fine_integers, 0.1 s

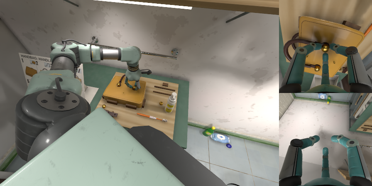R 478 -299 425, 60 13 -79, -4 99 13, 38, tips 0 -27 147, 23 13 146, -23 13 146. L 431 413 98, 0 0 -100, -26 -97 0, 26, tips 0 22 146, 18 -10 147, -18 -11 146. Base. Head 42 53. Camera 80 50 695, 44 40 -80, 67 -74 0
47843,-29872,42457,2,24877,1839,3751,0,-2732,14654,2279,1307,14644,-2316,1325,14638,43054,41336,9771,31122,-4060,-4,2634,0,2163,14648,1825,-1035,14670,-1799,-1063,14620,0,0,0,7358,9242

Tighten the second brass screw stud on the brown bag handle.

47834,-29865,42462,5,24885,1846,3780,0,-2759,14681,2308,1318,14654,-2254,1396,14669,43013,41366,9334,31378,-511,-15,2631,0,2173,14647,1832,-1048,14666,-1777,-1060,14616,-4,-1,3,7337,9243
